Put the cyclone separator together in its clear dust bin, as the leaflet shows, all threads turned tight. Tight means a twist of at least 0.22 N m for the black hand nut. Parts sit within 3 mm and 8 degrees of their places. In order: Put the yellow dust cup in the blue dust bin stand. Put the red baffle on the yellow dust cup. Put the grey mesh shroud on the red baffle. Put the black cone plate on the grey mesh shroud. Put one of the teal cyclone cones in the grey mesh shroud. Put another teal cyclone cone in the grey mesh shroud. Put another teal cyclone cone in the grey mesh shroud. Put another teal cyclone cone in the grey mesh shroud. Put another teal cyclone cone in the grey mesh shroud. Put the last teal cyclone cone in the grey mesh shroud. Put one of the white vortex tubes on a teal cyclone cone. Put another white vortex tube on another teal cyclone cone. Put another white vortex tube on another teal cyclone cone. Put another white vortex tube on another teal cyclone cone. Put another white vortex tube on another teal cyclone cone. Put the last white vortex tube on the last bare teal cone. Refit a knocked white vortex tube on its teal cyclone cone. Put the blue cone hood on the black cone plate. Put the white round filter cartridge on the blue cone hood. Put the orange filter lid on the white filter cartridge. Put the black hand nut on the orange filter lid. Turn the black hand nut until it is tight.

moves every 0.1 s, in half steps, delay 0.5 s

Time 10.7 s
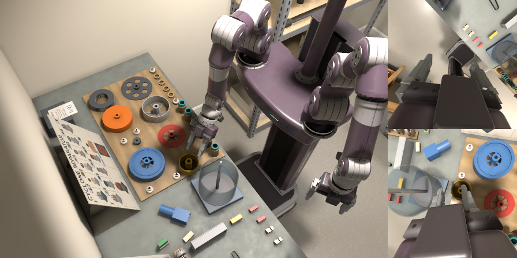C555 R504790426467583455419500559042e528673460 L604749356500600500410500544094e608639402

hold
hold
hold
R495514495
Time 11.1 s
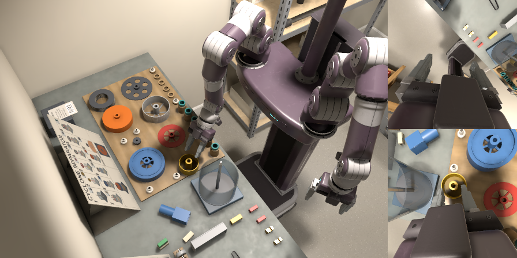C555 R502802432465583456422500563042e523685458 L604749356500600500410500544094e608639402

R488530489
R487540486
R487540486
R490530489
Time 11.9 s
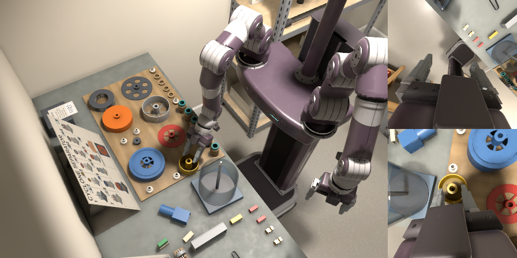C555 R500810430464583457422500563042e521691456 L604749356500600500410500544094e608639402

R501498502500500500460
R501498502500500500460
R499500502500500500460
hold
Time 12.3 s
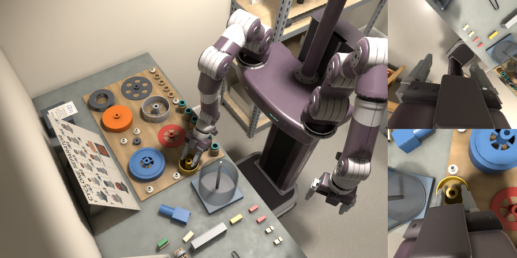C555 R498814428464583457422500563042e520696454 L604749356500600500410500544094e608639402

R501498502
hold
R501498502500500500473
hold
R499494502
R501476502
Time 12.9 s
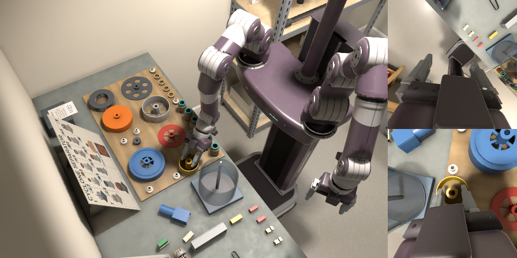C555 R498814428464583457422500563037e520696454 L604749356500600500410500544094e608639402

R501452502
R501420502500502500500
R502398501
R506388491500498500500
R511390482500496500500
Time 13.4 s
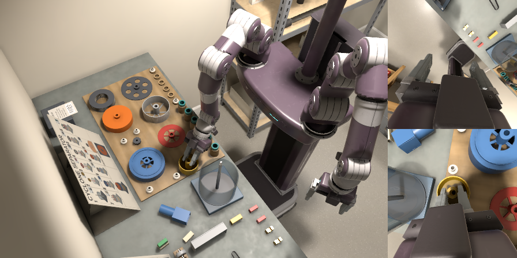C555 R498813428465583457422500563027e520696454 L604749356500600500410500544094e608639402

R514392469498492499500
R522398456498486499500
R526400449500484500500
R526402447500484500500
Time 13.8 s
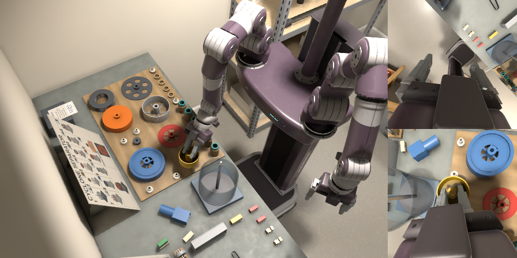C555 R499793428464583457423500563027e525675460 L604749356500600500410500544094e608639402

R526402447500484500500
R525410451500486500500
R518432463499490498500
R512456476
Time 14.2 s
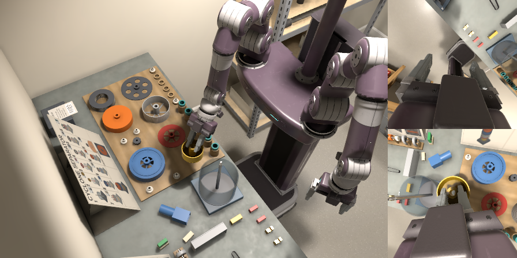C555 R502773421467583454418500558027e533661465 L604749356500600500410500544094e608639402

R507478489500498500500
R503490495
hold
hold
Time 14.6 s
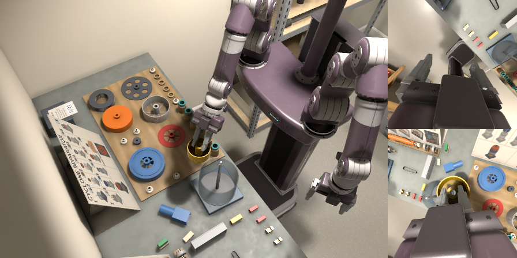C555 R508753409473583451413500549027e543648473 L604749356500600500410500544094e608639402

hold
R519496497500494500500
R540496488500486500500
R563498481498480499500
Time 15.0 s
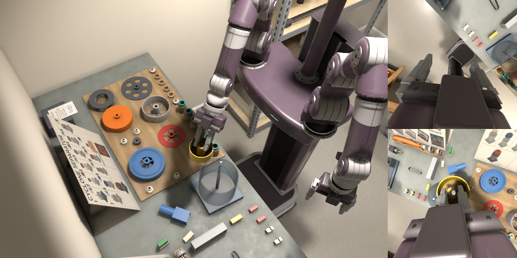C555 R509751407473583451412500548027e544647474 L604749356500600500410500544094e608639402

R575500474498478499500
R568506476500482500500
R552514484501486498500
R531526494
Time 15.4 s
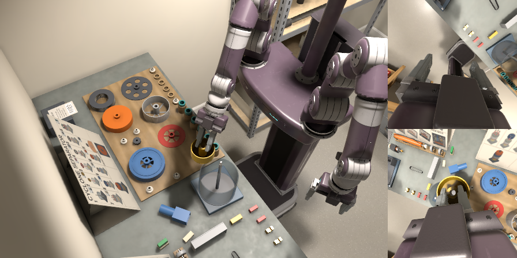C555 R511750406475583451411500545027e545647474 L604749356500600500410500544094e608639402

R511534499498500499500
R501548502
R499560504
R501566504
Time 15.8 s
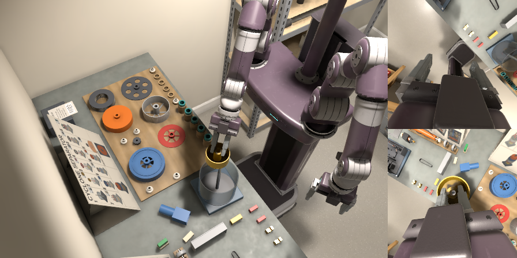C555 R524751402481583447405499533027e549648472 L604749356500600500410500544094e608639402

R499564502
R499558504
R499552504
R501554504
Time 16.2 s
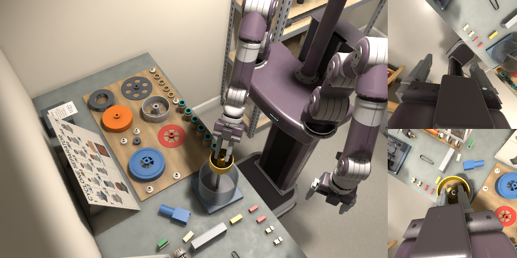C555 R527760401482583447405500532027e549652467 L604749356500600500410500544094e608639402

R501560504
R501564504
R499564504
R499566504
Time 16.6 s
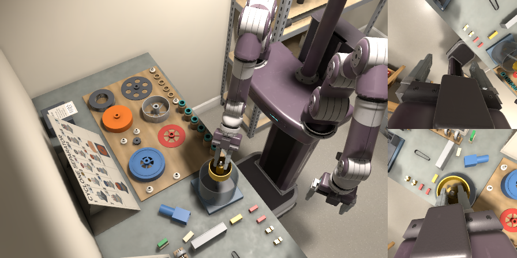C555 R527774401482583447405500532027e546661458 L604749356500600500410500544094e608639402

R499566504
R501558504
R501546504
R499530504
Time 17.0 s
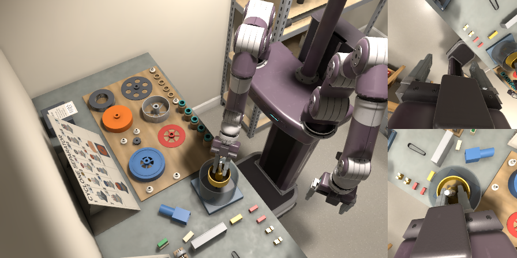C555 R527787401482583447405500532027e544671451 L604749356500600500410500544094e608639402

R499518504
R501508502
hold
hold
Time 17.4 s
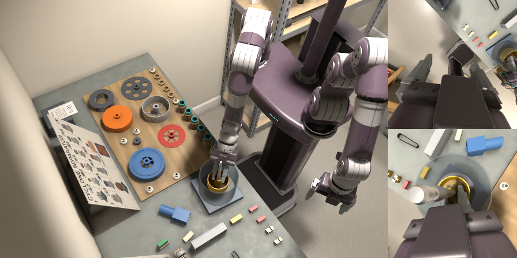C555 R527802401482583447405500532027e541685445 L604749356500600500410500544094e608639402

R499498502500500500510
hold
hold
hold
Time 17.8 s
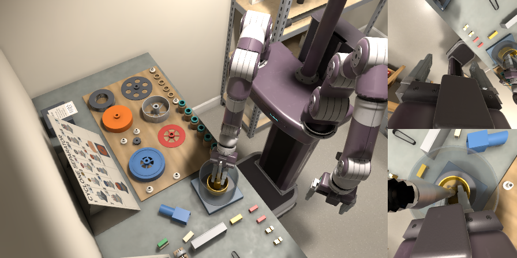C555 R527804401482583447405500532027e541688444 L604749356500600500410500544094e608639402

R501496504
R504480509
R506460518
R502434532
R495418544498504501507
R479418557498510501500
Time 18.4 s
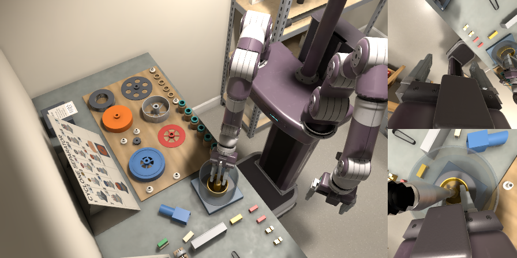C555 R527804401482583447405500532037e541688444 L604749356500600500410500544094e608639402

R464436565496516501500
R449472576495522503500
R443506584495528503500
R440528586495530503500
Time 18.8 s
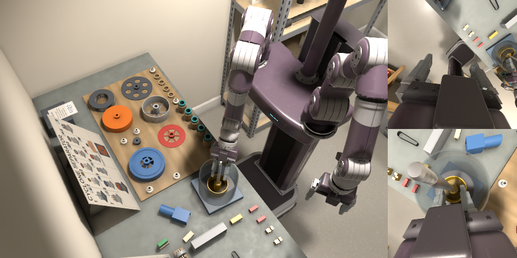C555 R527797405482583447405500532037e542680447 L604749356500600500410500544094e608639402

R440542588497530503500
R442548588497532505500
R442548586495532505500
R442550588497534505500
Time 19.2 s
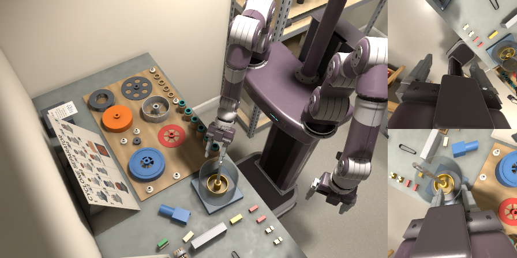C555 R520784418476581446409500542044e539668458 L604749356500600500410500544094e608639402

R444550589497534505500
R444548589497536505500
R446548587497536505500
R447546585498536506500
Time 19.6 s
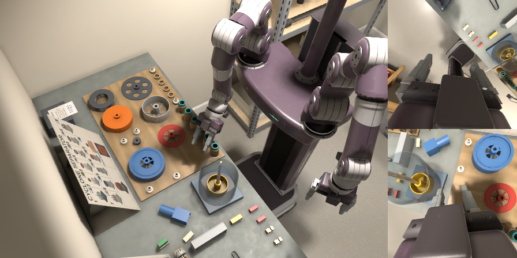C555 R508791435463579450420500560044e528677462 L604749356500600500410500544094e608639402

R452542581498532506500
R465532561499524504500
R480520538499516502500
R491508520
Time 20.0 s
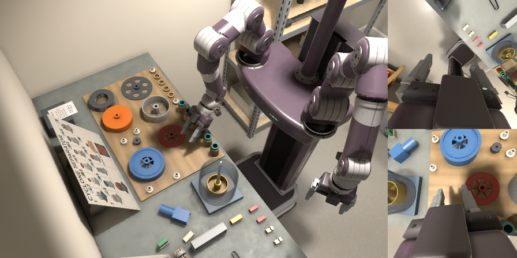C555 R496802453450576458437501577044e515690469 L604749356500600500410500544094e608639402

R496502509
hold
R501500502500502500500
hold
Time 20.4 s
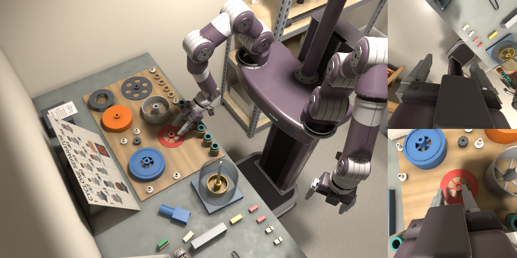C555 R486811468440573469455501589044e507701479 L604749356500600500410500544094e608639402

hold
R490512497
R481526493
R478534490500498500500
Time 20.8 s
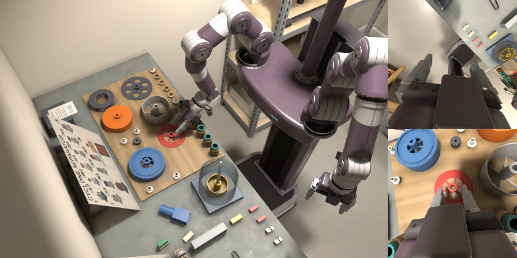C555 R484812470438573471458500591044e506702480 L604749356500600500410500544094e608639402

R478534490
R482526491
R489514495
R496504499
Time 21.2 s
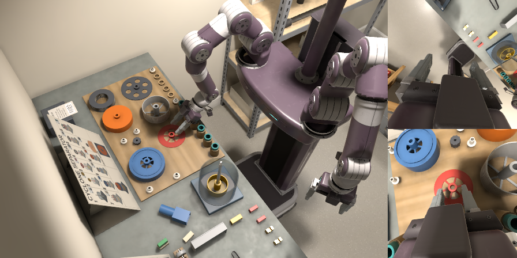C555 R484813470438573472459500591044e505703480 L604749356500600500410500544094e608639402

hold
hold
R500498500500500500460
R500500500500500500460
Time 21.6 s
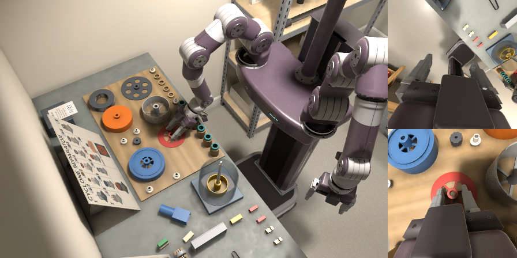C555 R479820468438573471458500591044e504710479 L604749356500600500410500544094e608639402

R501500502500500500461
R501500502
R501488502
R501466502500502500500
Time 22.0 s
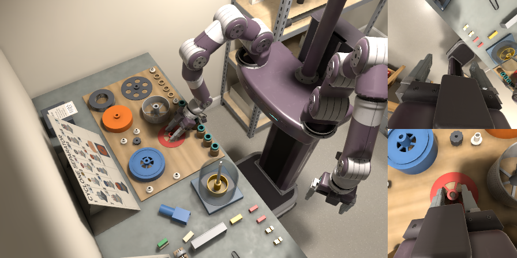C555 R478821467438573471458500591044e504710479 L604749356500600500410500544094e608639402

R503436497
R505410489e513412489 Le500502500
R511400472499494502500
R520406447499484502500
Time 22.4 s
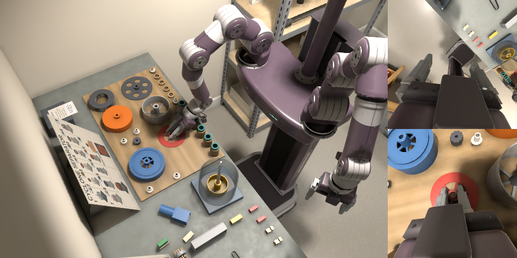C555 R478821467438573471458500591027e504710479 L604749356500600500410500544094e608639402

R529418427500476500500
R535426414498470499500
R536430408498468499500
R537430406498468499500
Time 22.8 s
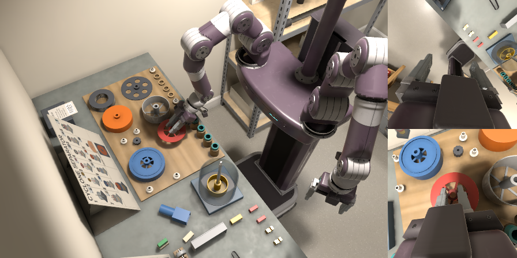C555 R479806466438573472458500591027e506698478 L604749356500600500410500544094e608639402

R538432411500470500500
R538432411500472500500
R538432411498472499500
R538432411498474499500
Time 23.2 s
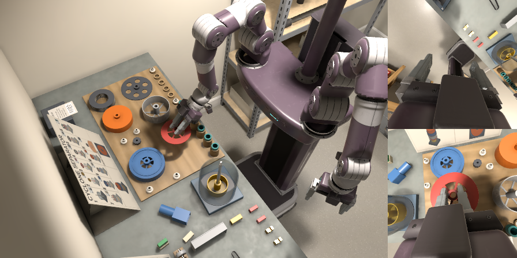C555 R485789450444573461443500582027e515680472 L604749356500600500410500544094e608639402

R537432413498474499500
R536434416498476499500
R530444431498480499500
R521460452500488500500
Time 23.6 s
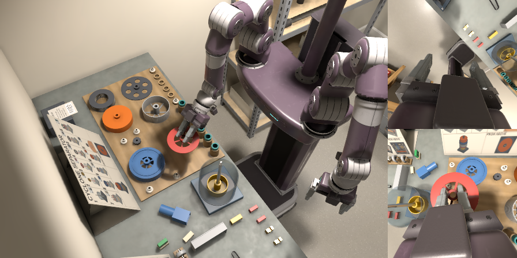C555 R493775431453573451428499569027e527666469 L604749356500600500410500544094e608639402

R513476474500492500500
R507488487
R501494496
R499496502498500499500
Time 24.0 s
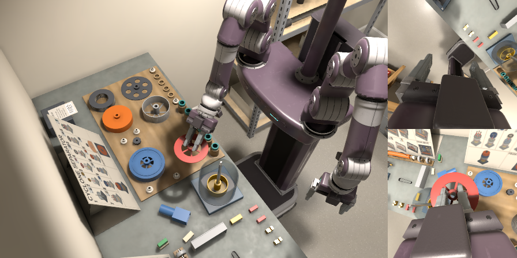C555 R501761412463573443416499554027e538655469 L604749356500600500410500544094e608639402

hold
hold
hold
R520500495500494500500
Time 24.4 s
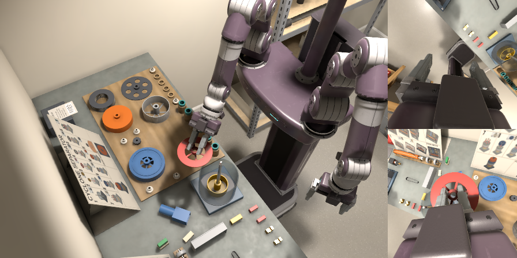C555 R503758408465573442414499551027e540654469 L604749356500600500410500544094e608639402

R543500486500488500500
R565498480500482500500
R581498476500478500500
R581500476501476498500
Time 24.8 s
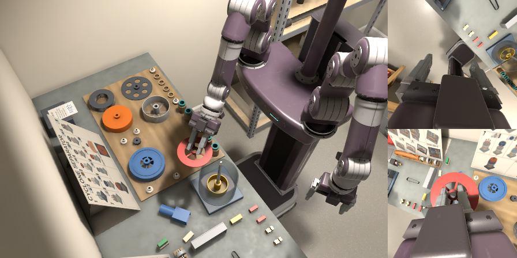C555 R503758408465573441414500551027e540654470 L604749356500600500410500544094e608639402

R572504477501478498500
R549514486498486499500
R527526492498494499500
R511538499
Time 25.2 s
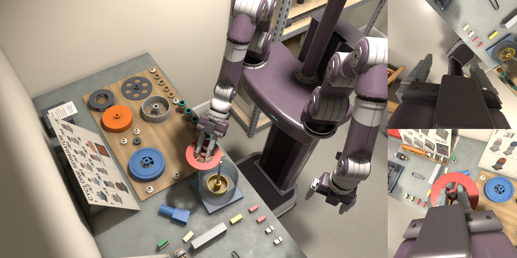C555 R513758404470573439410499543027e543654469 L604749356500600500410500544094e608639402

R501548502
R499558504
R499564504
R499564504
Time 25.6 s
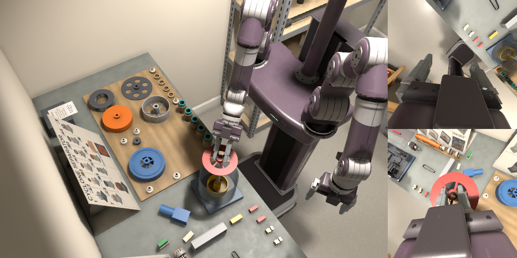C555 R526760400478573435405499532027e548654466 L604749356500600500410500544094e608639402

R501560504
R501556504
R501554504
R500558506
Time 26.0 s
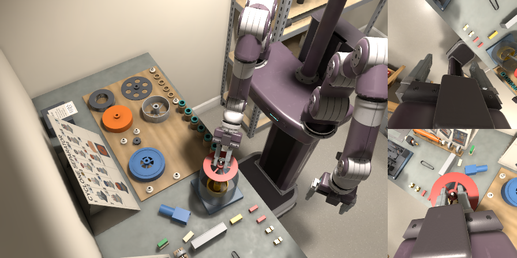C555 R526772400479573435405500531027e546662459 L604749356500600500410500544094e608639402

R499564504
R499558504
R501548504
R501532504
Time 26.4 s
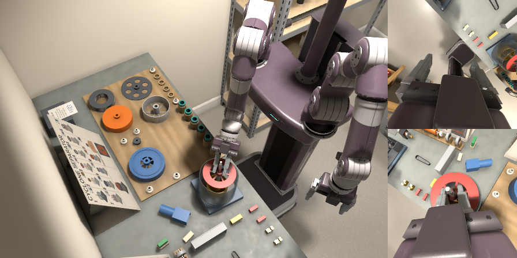C555 R526785400479573435405500531027e544673452 L604749356500600500410500544094e608639402

R501520504
R499508502
hold
hold
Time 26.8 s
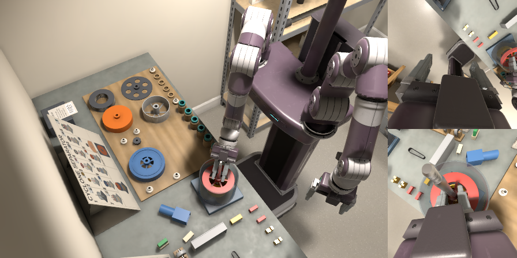C555 R526798400479573435405500531027e542685446 L604749356500600500410500544094e608639402

R501500504500500500510
hold
hold
hold
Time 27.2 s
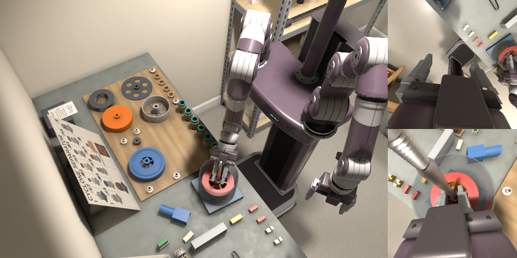C555 R526802400478573435405500531027e541690445 L604749356500600500410500544094e608639402

R502488509
R507470520
R511446536
R515426554500498500500
R504426571500502500500
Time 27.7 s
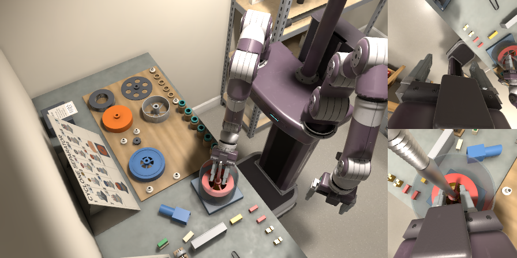C555 R526802400479573436405500531037e541690445 L604749356500600500410500544094e608639402

R482448586500512500500
R457478594502522499507
R438502595504530499500
R430518595504534499500
